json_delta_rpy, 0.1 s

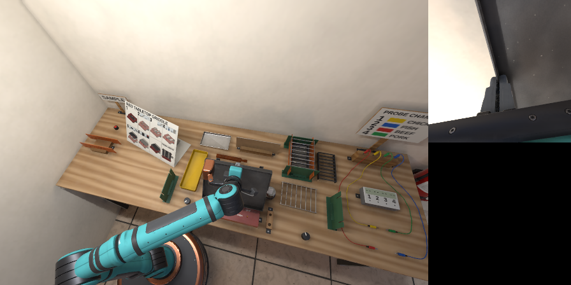R 583 -343 1168, 82 10 -57, -56 -6 -82, 3. Base. Camera 240 -417 1957, 46 24 -86, 35 -94 -7

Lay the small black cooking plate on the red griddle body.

{"arm": {"position": {"x": 2.7, "y": 1.1, "z": -6.2}, "rotation": {"roll": -0.1, "pitch": 1.0, "yaw": 0.0}, "grip": 0.00}}
